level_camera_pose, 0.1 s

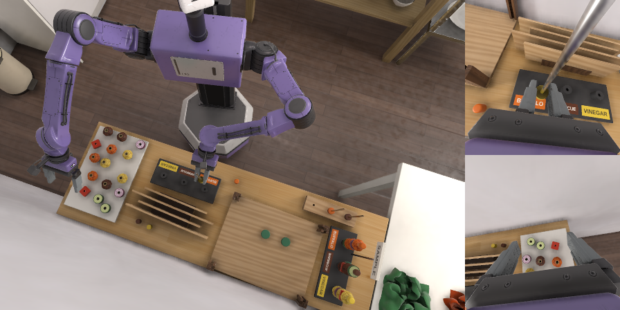R -597 1050 143, -20 79 -58, -95 0 32, 94. L -134 1211 182, -22 71 -67, -95 0 31, 26. Base. Camera 1303, 0 97 23, 100 0 0
R351762286480579442405500532094 L467803296478571433405500531026 B500500500

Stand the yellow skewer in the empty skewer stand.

L449803296478571433405500532020
